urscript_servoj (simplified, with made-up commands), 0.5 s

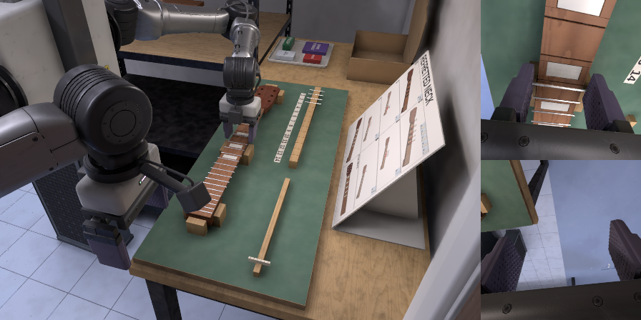R joints 117 67 -101 129 -74 94 -119, 380 -300 274, 0 0 -100, 0 -100 0, 94. L joints 70 55 -85 133 74 -89 -14, 365 214 77, 0 0 -100, 100 -2 0, 54. Torso joints 333. Base. Camera 606 -572 638, -23 75 -62, 96 29 -1
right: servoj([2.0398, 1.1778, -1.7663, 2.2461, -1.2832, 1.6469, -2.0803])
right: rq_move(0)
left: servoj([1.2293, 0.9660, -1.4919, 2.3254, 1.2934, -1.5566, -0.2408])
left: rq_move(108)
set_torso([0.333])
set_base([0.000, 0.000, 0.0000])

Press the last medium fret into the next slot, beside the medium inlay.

left: servoj([1.2214, 0.9667, -1.4957, 2.3192, 1.2837, -1.5503, -0.2469])
left: rq_move(138)
set_base([0.000, 0.000, -0.0001])
